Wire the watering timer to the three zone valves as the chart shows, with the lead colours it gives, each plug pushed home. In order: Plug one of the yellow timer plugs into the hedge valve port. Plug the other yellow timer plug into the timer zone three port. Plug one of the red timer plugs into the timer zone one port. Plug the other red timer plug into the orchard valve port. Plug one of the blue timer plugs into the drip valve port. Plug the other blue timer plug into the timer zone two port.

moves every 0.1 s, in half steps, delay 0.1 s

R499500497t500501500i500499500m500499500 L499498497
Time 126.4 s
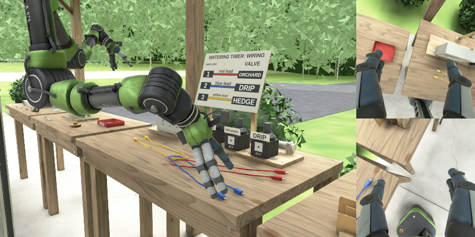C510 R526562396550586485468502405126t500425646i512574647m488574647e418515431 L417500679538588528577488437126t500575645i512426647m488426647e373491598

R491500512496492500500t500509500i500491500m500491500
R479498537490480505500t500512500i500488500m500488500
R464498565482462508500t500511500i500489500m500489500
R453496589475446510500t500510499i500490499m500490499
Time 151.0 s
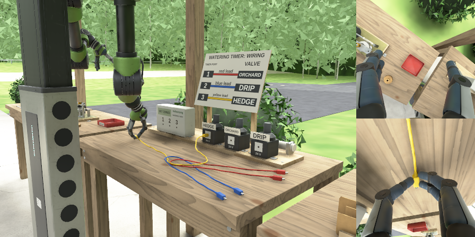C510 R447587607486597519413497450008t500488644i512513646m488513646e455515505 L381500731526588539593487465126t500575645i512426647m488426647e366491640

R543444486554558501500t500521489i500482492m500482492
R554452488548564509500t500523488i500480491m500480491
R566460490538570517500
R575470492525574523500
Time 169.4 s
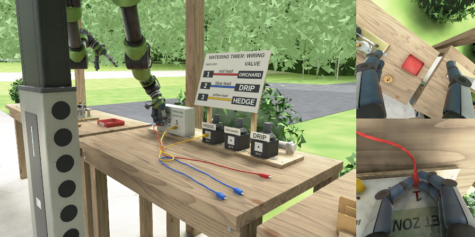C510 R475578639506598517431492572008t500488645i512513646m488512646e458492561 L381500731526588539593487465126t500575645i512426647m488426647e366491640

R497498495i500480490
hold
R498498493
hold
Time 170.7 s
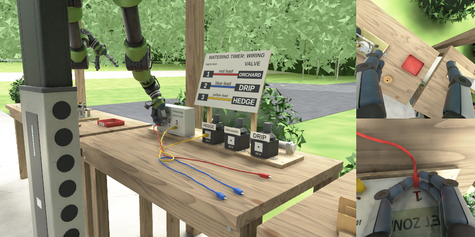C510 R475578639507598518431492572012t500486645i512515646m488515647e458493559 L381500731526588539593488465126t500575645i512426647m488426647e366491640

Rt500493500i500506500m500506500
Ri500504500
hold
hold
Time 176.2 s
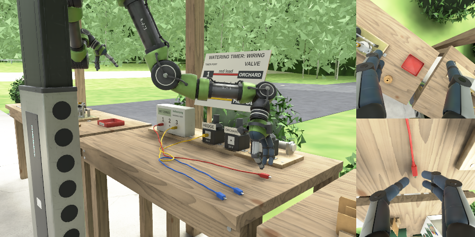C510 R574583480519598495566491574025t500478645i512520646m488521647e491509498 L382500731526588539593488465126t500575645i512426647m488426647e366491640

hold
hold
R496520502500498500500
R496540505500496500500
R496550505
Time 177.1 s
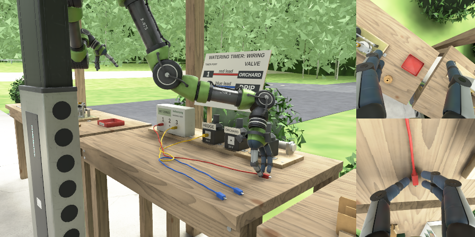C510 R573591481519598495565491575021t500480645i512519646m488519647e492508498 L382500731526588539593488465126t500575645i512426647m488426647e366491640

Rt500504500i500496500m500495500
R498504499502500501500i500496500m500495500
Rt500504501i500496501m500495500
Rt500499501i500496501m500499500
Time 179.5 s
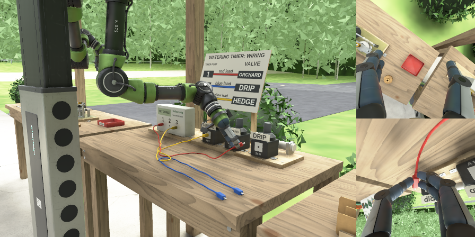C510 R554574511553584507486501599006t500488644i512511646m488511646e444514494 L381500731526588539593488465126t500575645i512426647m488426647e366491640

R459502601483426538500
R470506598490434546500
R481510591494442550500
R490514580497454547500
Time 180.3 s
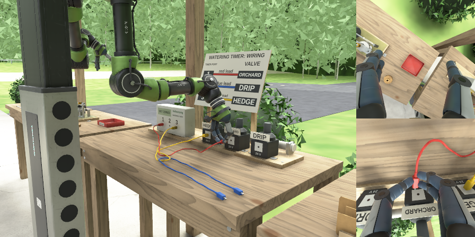C510 R547577539508598517434493574006t500488644i512511646m488511646e455515498 L382500731526588539593488465126t500575645i512426647m488426647e366491640

R507504511t500515493i500487494m500485494
hold
hold
R501500498
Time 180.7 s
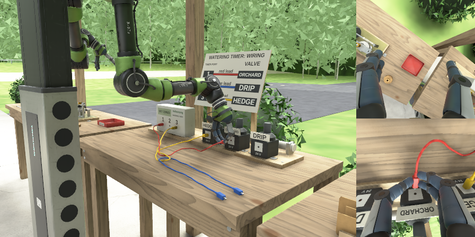C510 R548578541506598517433491574007t500488644i512511646m488511647e459515500 L381500731526588539593488465126t500575645i512426647m488426647e366491640

hold
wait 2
R505500497501484498500
R511500496501472498500
R514500499501472498500
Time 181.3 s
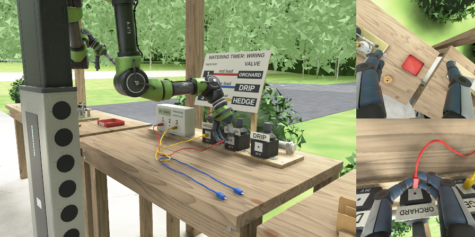C510 R549578542506598518430491571007t500488644i512511646m488511647e459515500 L381500731526588539593488465126t500575645i512426647m488426647e366491640

R514498502
R513498506
R512498507
R514500509
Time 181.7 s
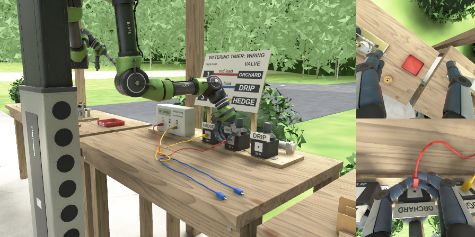C510 R551578542504598519423491564007t500488644i512511646m488511647e460515500 L381500731526588539593488465126t500575645i512426647m488426647e366491640

R514500509
R515500510
R517498511
R518498513t500517492i500486494m500484493
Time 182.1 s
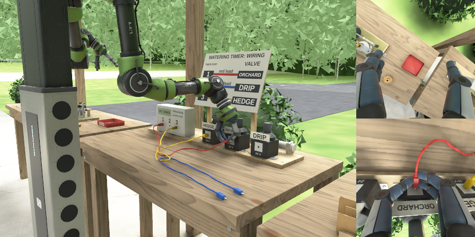C510 R553578544504598518423491564007t500488644i512511646m488511647e462515502 L381500731526588539593488465126t500575645i512426647m488426647e366491640

R520498514t500519491i500484493m500482492
R518498513t500521489i500482492m500480491
Rt500522488i500481491m500479490
R507498504
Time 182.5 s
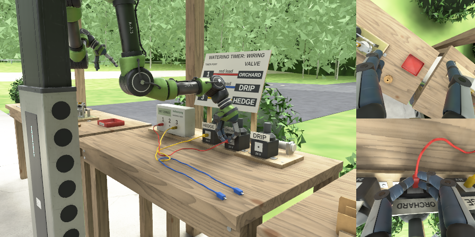C510 R554578545504598518423491564006t500488644i512512646m488511647e464515503 L381500731526588539593487465126t500575645i512426647m488426647e366491640

R498498496
R497498495
hold
hold
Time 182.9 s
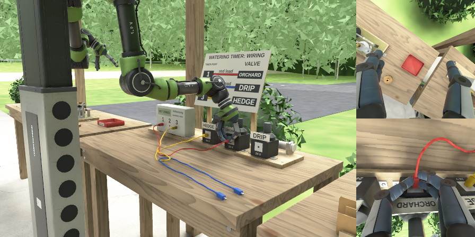C510 R554578545504598518423491563006t500488643i512512646m488511647e464515503 L382500731526588539593488465126t500575645i512426647m488426647e366491640

Rt500520490i500483492m500481491
Rt500515493i500487494m500485493
hold
Rt500516493i500486494m500484493
Rt500510495i500491496m500490495
R500500497t500499500i500502499m500501498
Rt500491502i500509501m500509500
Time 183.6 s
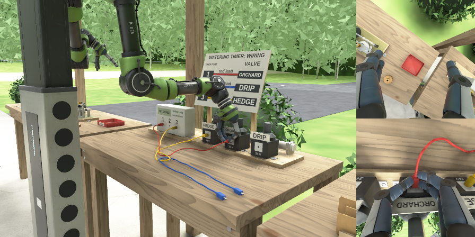C510 R554578545504598519423491564007t500487644i512512646m488512647e463515502 L381500731526588539593488465126t500575645i512426647m488426647e366491640

Rt500490502i500510501m500510500
R498498496t500490502i500510501m500509501
R496494492t500496500i500504500m500504500
R487480476501502498500m500501500
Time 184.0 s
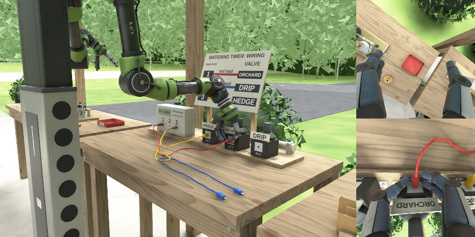C510 R554578545505598519423491564027t500477646i512521647m488521647e463515502 L381500731526588539593488465126t500575645i512426647m488426647e366491640

R475464455500508494500t500501500i500499500
R464454425500524484500
R462454400501542474500
R465462384503558469500
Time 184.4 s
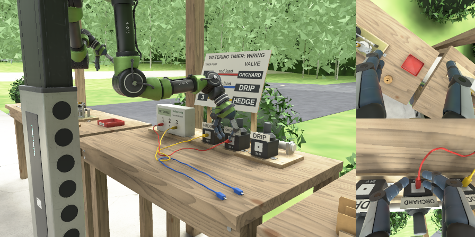C510 R550573538510598518428495569027t500478646i512521647m488521647e457515499 L382500731526588539593488465126t500575645i512426647m488426647e366491640

R471472379504568467500
R478482380506574471500
R483490381509578476500
R487496382511580483500
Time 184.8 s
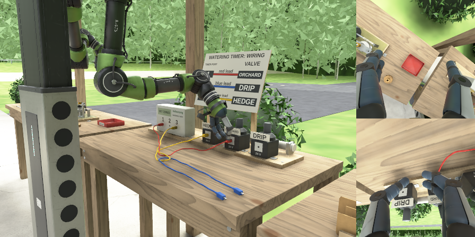C510 R546568519532594513457502590026t500478646i512521647m488521647e443514492 L381500731526588539593487465126t500575645i512426647m488426647e366491640

R491498383513582488500
R493502384514582493500
R495504386515584497500
R496508387516582500500
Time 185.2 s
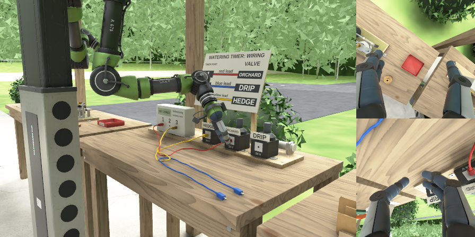C510 R545568501542591503500496600026t500478646i512521647m488521647e438513493 L382500731526588539593488465126t500575645i512426647m488426647e366491640

R497512385517582501500
R499514387516582506500
R500518385516582509500
R503520382517580514500
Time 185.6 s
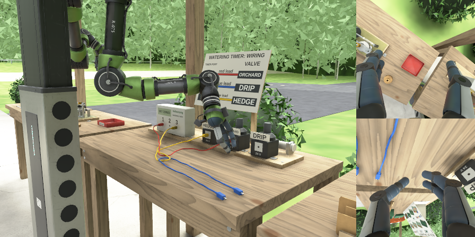C510 R544570483541591493543487589026t500478646i512521647m488521647e442514498 L381500731526588539593487465126t500575645i512426647m488426647e366491640

R502524379516576519500
R505528379515570523500
R504534383515562523500
R504538399513550522500
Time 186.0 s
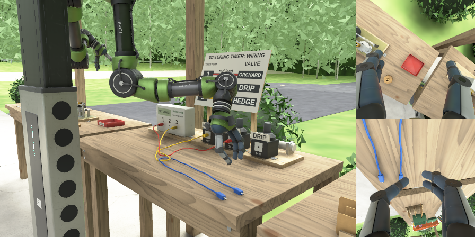C510 R545574464527595488576486563026t500478646i512521647m488521647e456515499 L381500731526588539593487465126t500575645i512426647m488426647e366491640

R503538419510538516500
R501536443505524512500
R500530463
R500522479
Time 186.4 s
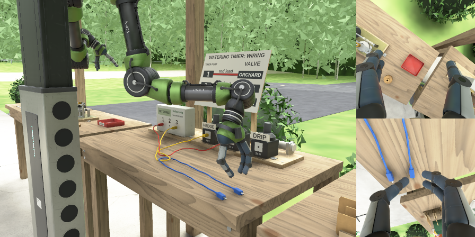C510 R545580452516598489589491546026t500478646i512521647m488521647e470514494 L382500731526588539593488465126t500575645i512426647m488426647e366491640

hold
hold
R500502497
hold
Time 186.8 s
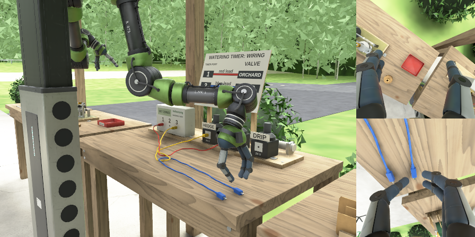C510 R545583450515598488589491544026t500478646i512521647m488521647e472514493 L382500731526588539593488465126t500575645i512426647m488426647e366491640

hold
R498522496501498498500
R498542493501496498500
R498552493
R500548494t500505500i500496500m500496500
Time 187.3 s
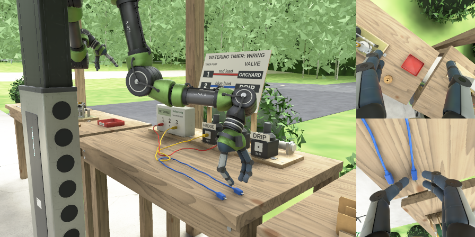C510 R545586450516598489589491546026t500478646i512521647m488521647e472514493 L382500731526588539593488465126t500575645i512426647m488426647e366491640

R500536497i500495500m500495500
R498524499t500506500i500495500m500495500
Rt500506500i500495500m500495500
Rt500505500i500495500m500495500
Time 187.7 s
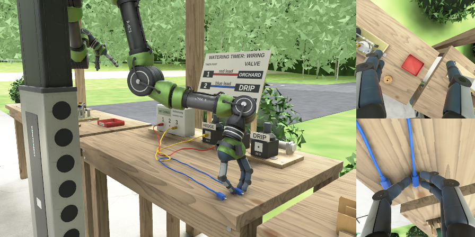C510 R545592450516598489588491546017t500483646i512517647m488517647e473513492 L382500731526588539593488465126t500575645i512426647m488426647e366491640

Rt500505500i500495500m500495500
Rt500501500i500498500m500495500
Rt500509496i500493497m500493497
Rt500519491i500486494m500487494
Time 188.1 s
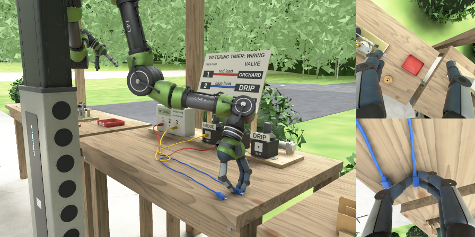C510 R545592450516598488588491546011t500486646i512514647m488514647e473513492 L381500731526588539593487465126t500575645i512426647m488426647e366491640

Rt500526485i500480490m500481490
Rt500525486
Rt500524487
Rt500523488
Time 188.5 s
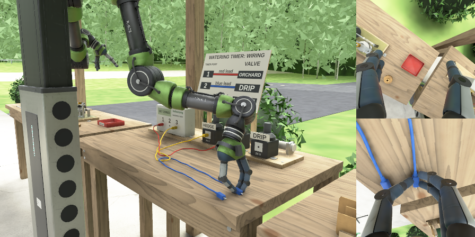C510 R545592450516598489588491546007t500488644i512513646m488513646e473513492 L382500731526588539593488465126t500575645i512426647m488426647e366491640

R498498499
R500478503498494496500
R502456513493486489500t500521489i500482492m500483492
R507436532487472478500t500516493i500486495m500487495
R510430553480456468500
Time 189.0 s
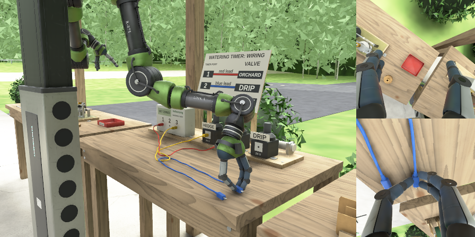C510 R545589450518598488587490548008t500488644i512513646m488513646e471514493 L382500731526588539593488465126t500575645i512426647m488426647e366491640

R515436573474442462500t500517492i500485494m500486494
R516448584468434463500t500520490i500482492m500484493
R520460591466428469500t500522489i500480491m500482492
R525470592464424478500t500523488i500480490m500481491
